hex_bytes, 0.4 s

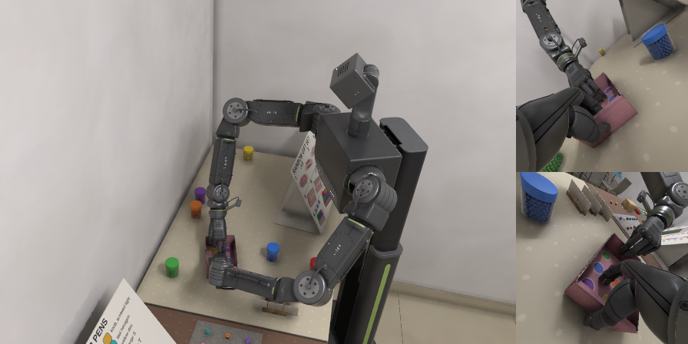R -54 1318 1335, -1 100 8, 10 8 -99, 59, tips 13 3 104, 20 75 106, 5 76 105, -8 34 56, -18 33 50. L -42 1306 1198, -2 97 25, 10 25 -96, 0, tips 13 -34 103, 18 -47 105, 6 -47 104, -9 -36 47, -18 -35 43. Base. Camera 1335, 4 59 81, 100 -6 0

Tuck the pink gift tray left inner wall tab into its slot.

80080080080080080033C8008008008007FF7F280080080080080080080080080080682989E800800800FFD7CD88889C81179E8388087B383A8008008007FD7FF7F2800800800
